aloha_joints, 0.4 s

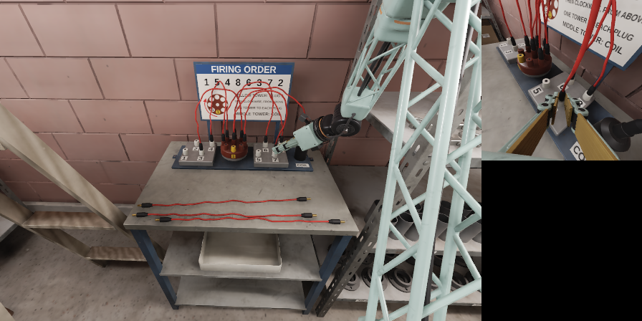R joints 26 31 123 97 37 -145, 798 -146 90, 63 36 -69, 51 -86 1, 17. Torso joints 28. Base. Head -12 37. Camera 65 192 612, 78 -17 -60, -21 -98 0
[0.447, 0.541, 2.154, 1.692, 0.642, -2.524, 0.10, 0.028, 0.000, 0.000, 0.000, -0.211, 0.643]

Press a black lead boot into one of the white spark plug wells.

[0.474, 0.514, 2.170, 1.648, 0.652, -2.502, 0.15, 0.028, 0.000, 0.000, 0.000, -0.212, 0.643]
